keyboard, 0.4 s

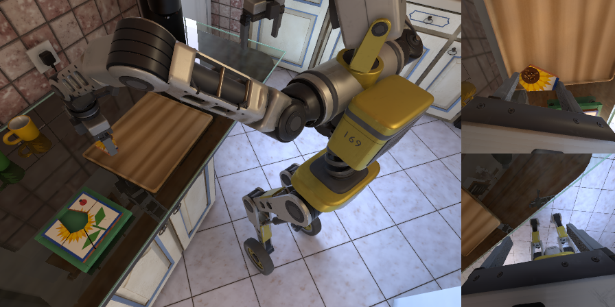R 100 423 728, 0 100 0, 81 0 59, 110. L -339 583 446, 0 100 0, 68 0 -73, 74. Base. Camera 1551, 2 82 58, 100 -3 0

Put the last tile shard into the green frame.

L> a9 r1 s55 e41 x7
